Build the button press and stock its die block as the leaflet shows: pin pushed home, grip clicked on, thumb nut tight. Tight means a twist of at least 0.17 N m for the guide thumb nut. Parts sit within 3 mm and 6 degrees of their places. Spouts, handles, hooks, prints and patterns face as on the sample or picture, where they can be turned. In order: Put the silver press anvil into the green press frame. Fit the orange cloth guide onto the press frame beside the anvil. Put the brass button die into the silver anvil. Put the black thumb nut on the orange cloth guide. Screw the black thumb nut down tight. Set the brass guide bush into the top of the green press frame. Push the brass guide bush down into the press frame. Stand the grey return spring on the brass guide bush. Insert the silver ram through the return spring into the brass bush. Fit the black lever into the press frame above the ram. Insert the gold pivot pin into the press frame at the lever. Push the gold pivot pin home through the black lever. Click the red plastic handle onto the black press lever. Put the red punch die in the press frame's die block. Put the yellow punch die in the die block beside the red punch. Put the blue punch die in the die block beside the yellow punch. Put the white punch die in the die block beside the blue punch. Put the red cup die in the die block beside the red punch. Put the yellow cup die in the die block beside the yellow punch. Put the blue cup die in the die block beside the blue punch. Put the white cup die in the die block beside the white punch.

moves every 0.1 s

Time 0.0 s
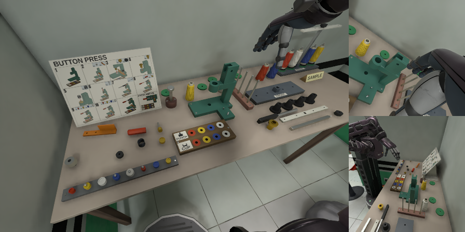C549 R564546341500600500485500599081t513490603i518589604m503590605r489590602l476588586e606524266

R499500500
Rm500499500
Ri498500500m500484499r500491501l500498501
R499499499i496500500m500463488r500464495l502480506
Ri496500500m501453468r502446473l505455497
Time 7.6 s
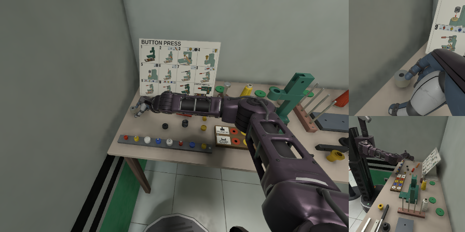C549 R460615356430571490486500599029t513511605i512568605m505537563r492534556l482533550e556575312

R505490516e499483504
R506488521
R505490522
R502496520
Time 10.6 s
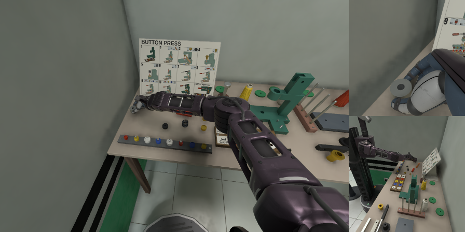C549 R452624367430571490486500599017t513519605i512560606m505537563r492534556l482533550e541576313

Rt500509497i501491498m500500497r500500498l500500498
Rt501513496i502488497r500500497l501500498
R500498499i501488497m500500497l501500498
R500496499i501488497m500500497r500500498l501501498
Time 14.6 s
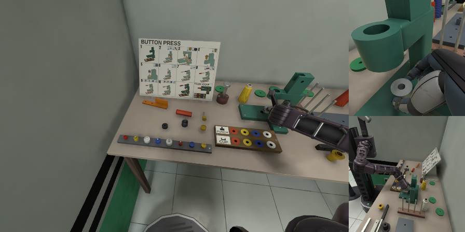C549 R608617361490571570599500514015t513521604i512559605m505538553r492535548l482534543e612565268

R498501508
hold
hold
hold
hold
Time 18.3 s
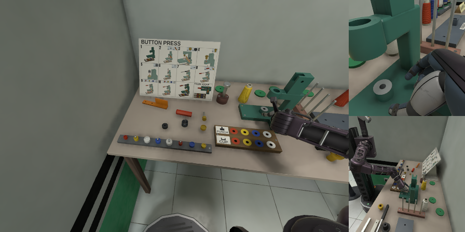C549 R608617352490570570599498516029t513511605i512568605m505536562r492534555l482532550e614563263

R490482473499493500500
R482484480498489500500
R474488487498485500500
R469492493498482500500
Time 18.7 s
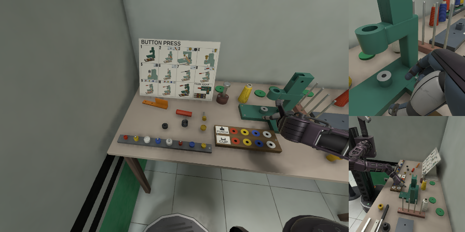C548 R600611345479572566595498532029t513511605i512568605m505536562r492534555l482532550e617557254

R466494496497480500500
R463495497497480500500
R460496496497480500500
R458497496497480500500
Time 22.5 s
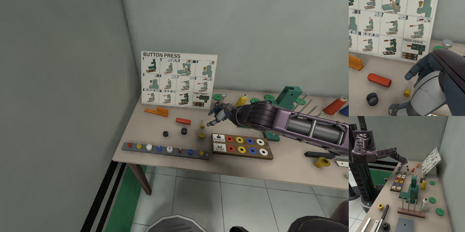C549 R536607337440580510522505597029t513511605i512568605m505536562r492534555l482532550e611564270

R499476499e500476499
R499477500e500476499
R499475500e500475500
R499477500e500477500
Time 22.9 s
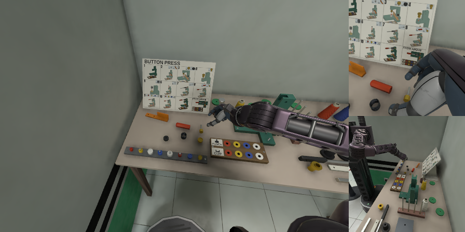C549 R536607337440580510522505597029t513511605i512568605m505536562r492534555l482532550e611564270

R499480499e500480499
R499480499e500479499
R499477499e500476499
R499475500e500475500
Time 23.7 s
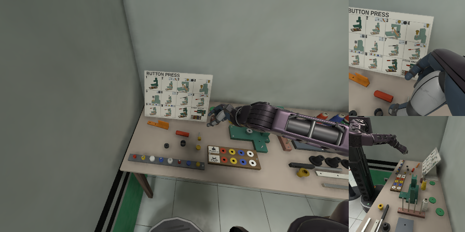C549 R536608337440580510522505597029t513511605i512568605m505536562r492534555l482532550e611564270

R499493499
R499497499
hold
hold
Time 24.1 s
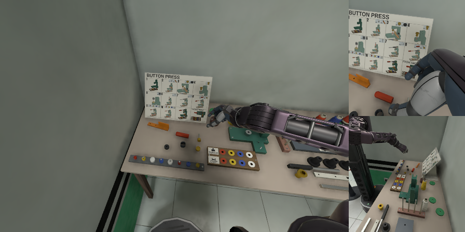C549 R536608337440580510522505597029t513511605i512568605m505536562r492534555l482532550e611564270

hold
B501500501
B505497509
B512493522
B520489537
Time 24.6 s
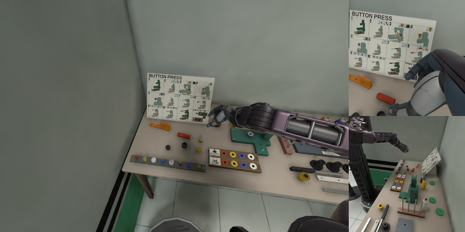C548 R537608337440580510522504597029t513511605i512568605m505536562r492534555l482532550e612564271

B527486551
B533483561
B537481568
B541480574
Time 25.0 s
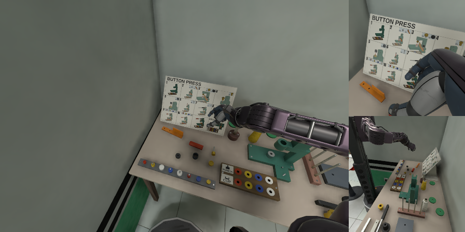C548 R536608337440580510522505597029t513511605i512568605m505536562r492534555l482532550e611564270

B541480575
B539481570
B535483565
B530485556
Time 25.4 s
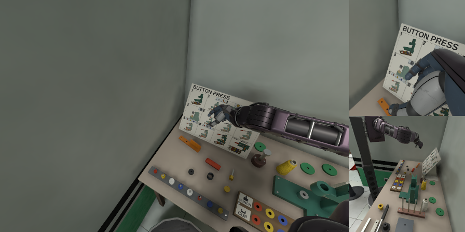C549 R536609337440580509522505597029t513511605i512568605m505536562r492534555l482532550e611564269

B524488545
B517491531
B508495516
hold
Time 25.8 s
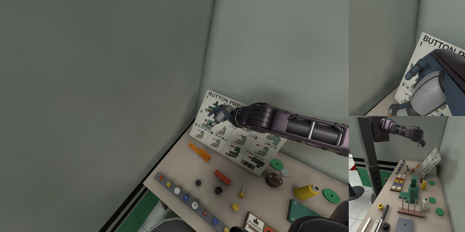C549 R536608336440580509522505597029t513511605i512568605m505536562r492534555l482532550e611564269

hold
hold
hold
hold
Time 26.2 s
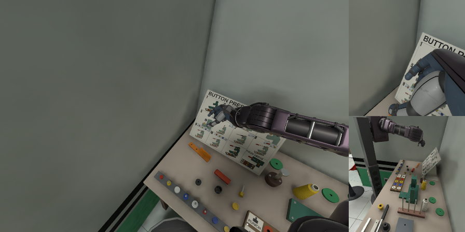C548 R536608337440580510522505597029t513511605i512568605m505536562r492534555l482532550e611564270

hold
hold
hold
R499501500500498500500
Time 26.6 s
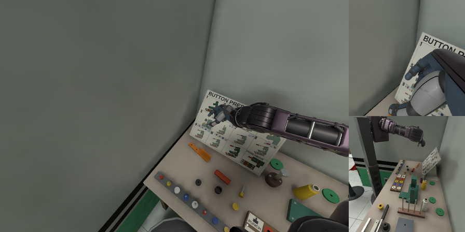C549 R536608337440580510522505597029t513511605i512568605m505536562r492534555l482532550e611564270

R500503502500495499500
R501506505499491499500
R501508506498488499500
R502510508498485498500
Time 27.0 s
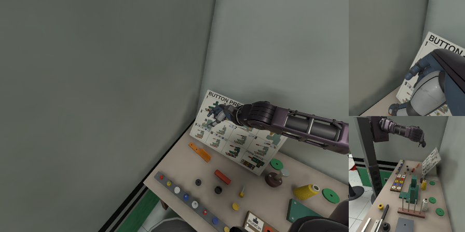C549 R537611338441580502511506599029t513511605i512568605m505536562r492534555l482532550e611564271

R502511509498482498500
R501510509498481497500
R499509508499481497500
R496506506500481497500
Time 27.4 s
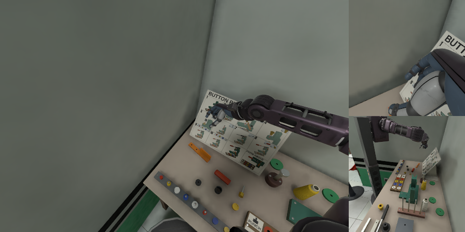C549 R538615342445582485486509599029t513511605i512568605m505536562r492534555l482532550e608565275

R495505504500480497500
R493503503501480497500
R492502502501481497500
R491501501501481497500
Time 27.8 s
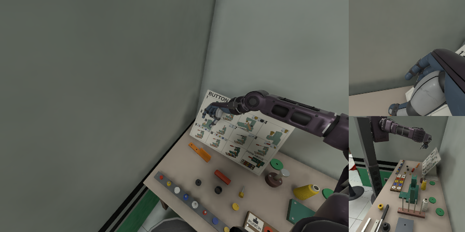C549 R536617343454584472461509591029t513511605i512568605m505536562r492534555l482532550e605567281

R491501500501480496500
R491501500502480496500
R491501501502480497500
R491501501501481497500e485500518
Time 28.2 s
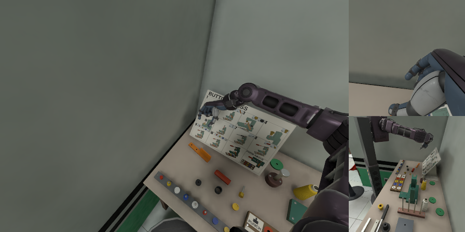C549 R533617343467587462438510577029t513511605i512568605m505536562r492534555l482532550e599569287

R491502501501481496500
R491501501501481496500
R491501501501481497500
R491501500501481497500
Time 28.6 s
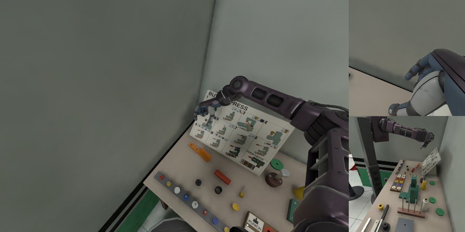C549 R531618343482588457420513558029t513511605i512568605m505536562r492534555l482532550e593569294

R490502500501481496500
R490502500501481496500
R491502500501481496500e480496515
R491501500501481497500e479493516
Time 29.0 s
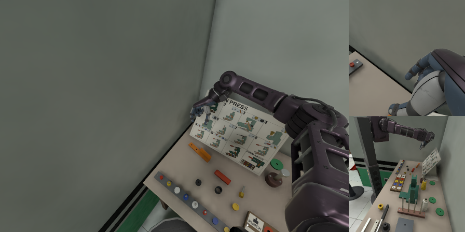C549 R528619344499589455408516535029t513511605i512568605m505536562r492534555l482532550e584570301

R491500500502481497500e479490516
R491501499502480497500e479490514
R491502499501481496500e477490514
R491502499501481496500e477491512
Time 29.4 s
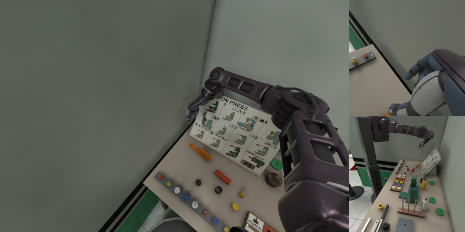C549 R525620344514590459402520509029t513511605i512568605m505536562r492534555l482532550e575565307

R491501499501481496500e475487513
R491501499501481497500e474482512
R492502499501481497500e472481512
R493505498502481497500e474483509
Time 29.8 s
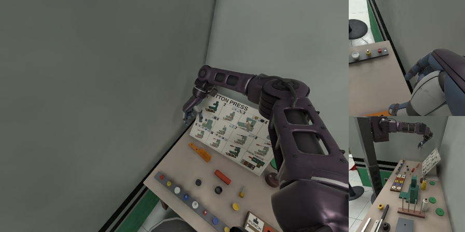C549 R522621344529589465404524483029t513511605i512568605m505536562r492534555l482532550e565559312

R496509497502481497500e477490507
R500516494502481498500e483498505
R504524491502481498500e489506503
R507530489503481499500e496511501
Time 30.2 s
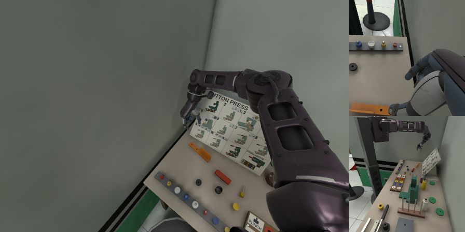C549 R523627343539589477413528459029t513511605i512568605m505536562r492534555l482532550e558557314

R509534488503481499500e498514500
R510537487503481499500
R510536488503482500500
R510537489503484500500
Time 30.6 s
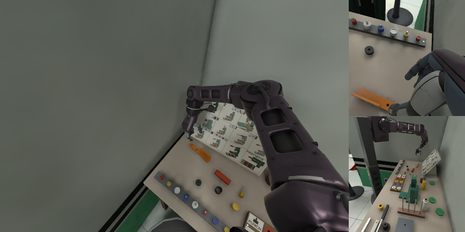C549 R527642339544589492427531439029t513511605i512568605m505536562r492534555l482532550e557564313

R510535491503487500500
R509531494502491500500
R507527496501495500500e494515499
R505520498e496513498
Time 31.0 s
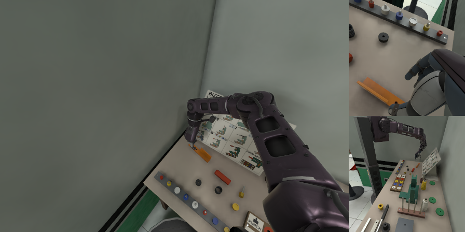C549 R531655337545589500436532430029t513511605i512568605m505536562r492534555l482532550e556572312

R503512499e499511498
R502505499
hold
hold
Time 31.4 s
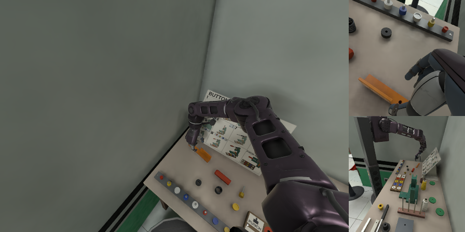C549 R532659337545589500436532430029t513511605i512568605m505536562r492534555l482532550e556574312

R499500499
hold
R500501499t500511500i501489500
R501503499t500504500i501496500
R504508500t500504500i500496500
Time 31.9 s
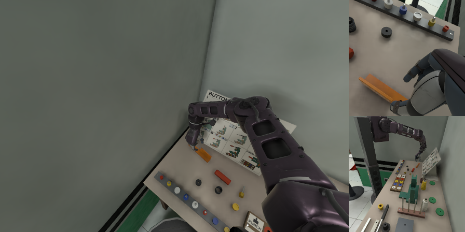C549 R533660337545589500436532430020t513517605i513561606m505536562r492534555l482532550e556575312

R506513500t500504500i500495500
R508517500i500495500
R507517500t500505500
R506514499t500503499i500496499
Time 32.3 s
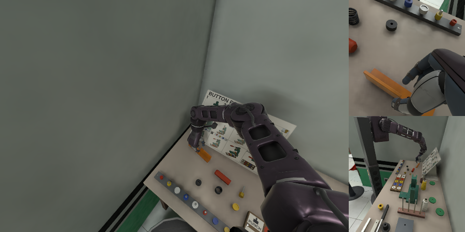C549 R536666337545589500436532430015t513520605i513558606m505536562r492534555l482532550e555580310

R505510499t500506498i500493498m500500498r500500498l500500498
R503505499t500501500i499500500m500500501r499500500l500501500
Rm500500501r500500501
Ri500503501r500500501l500500501
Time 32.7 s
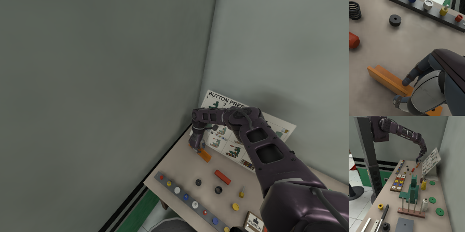C549 R537669337545589500436532430011t513523604i512556605m506536562r492534555l482533550e554583310

hold
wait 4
R499499498
hold
hold
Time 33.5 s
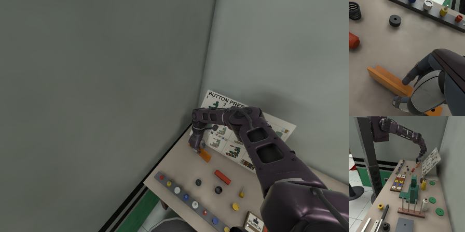C549 R537669337545589500436532430012t513522605i513557605m506536563r492534555l482533550e555582310

hold
Rt500506500i500495500
hold
Ri500495500
Rt500505500i501495500
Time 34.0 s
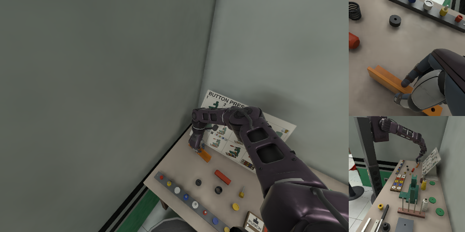C549 R537669337545589500436532430004t513528605i513552605m506536563r492534555l482533550e555582310

Rt500505500i501495500
Rt500505500i501495500
Rt499505500i500495500
Rt500502499i500498499
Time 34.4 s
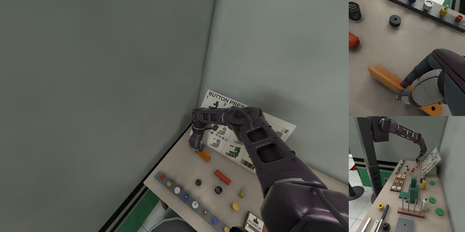C549 R537669337545589500436532430000t513531605i514548606m505536563r492534555l482533550e555582310

Rt501506498i501494498m500500498r500500499l500500499
Rt501507497i501494497m500500497r500500497l500500498
R499498499i501493498
R499496499m500500497l501500498
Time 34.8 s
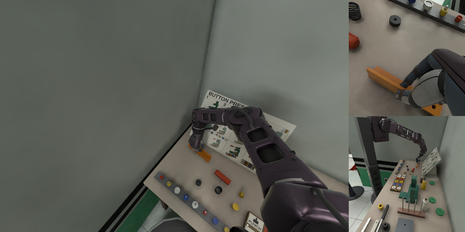C549 R537668337545589500436532430000t513532604i514547605m506536560r492534553l482533548e555582310

R499492499m500500497r500500498l501500498
R499487499500502500500r500500498
R498482499500506500500
R497476498500510501500m500500498r500501498l500501499e514481503
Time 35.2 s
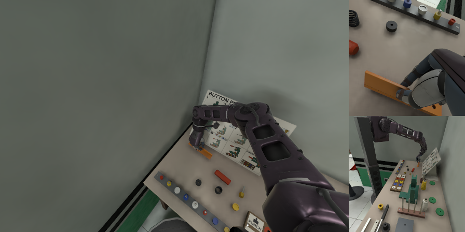C549 R537663337545590498432532434000t513533604i514547606m506537557r492534551l483533546e558579310

R497473497499514501500
R496471497499517501500
R495472497499519501500
R496475497499519501500
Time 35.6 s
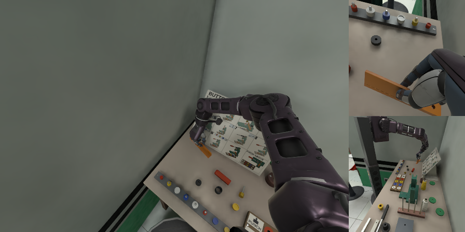C549 R535652336541590487418530451000t513533604i514547606m506537556r492535550l482534546e565571310

R496481496499519502500
R495487496500519502500e515489496
R495492495500519502500
R495495495500519501500
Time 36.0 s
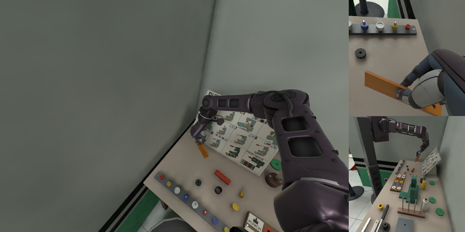C549 R534648334534591476408528474000t513533604i514547606m506537556r492535550l482534546e571566309

R495496495500519502500
R495495495500519502500
R495495495500518502500
R496496495500518502500
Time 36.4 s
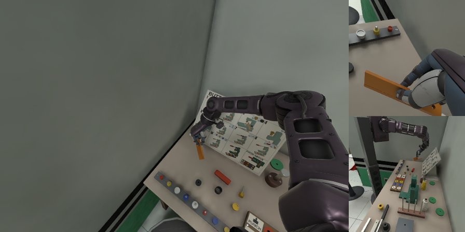C549 R531646332525592469403526499000t513533604i514547606m506537556r492535550l482534546e577565306

R496496495500519502500e513495494
R495496495500519502500e512492494
R495496495500518501500
R496496495500516501500
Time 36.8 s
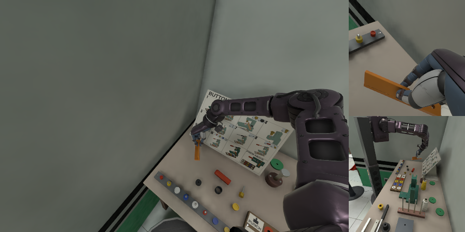C549 R530645331514592463406524524000t513533604i514547606m506537556r492535550l482534546e582562304

R497497496500512501500t501504499i501492497l500500499
R498498497500508501500
R498498498500505501500
hold
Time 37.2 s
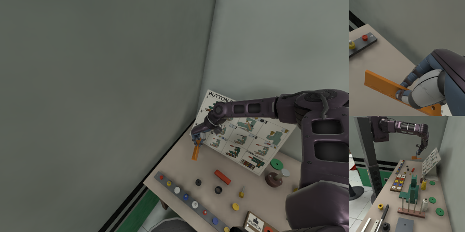C549 R529644330508592462409522534000t513532604i514546605m506537556r492535550l482534545e585561302

hold
hold
B499500497
B498501490
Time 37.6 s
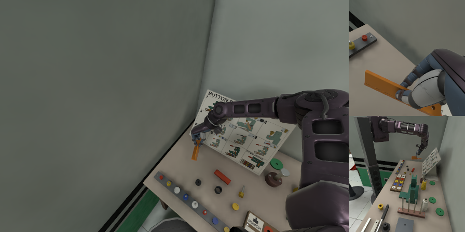C549 R529644330508592462409522534000t513532604i514546605m506537556r492535550l482534545e585561302

B495503478
B492504466
B490505455
B488506446
